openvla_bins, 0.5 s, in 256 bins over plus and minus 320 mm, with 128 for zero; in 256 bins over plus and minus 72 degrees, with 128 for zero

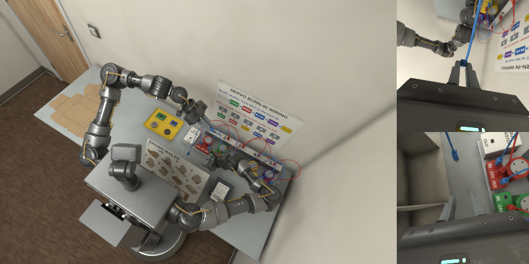R 43 188 1356, -54 12 83, 51 -74 44, 34. L 52 -22 990, 67 66 34, 51 -74 44, 14. Base. Camera 1404, 6 -48 -88

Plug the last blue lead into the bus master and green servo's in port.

128 128 128 128 128 128 78 128 128 128 128 128 128 0 128 128 128
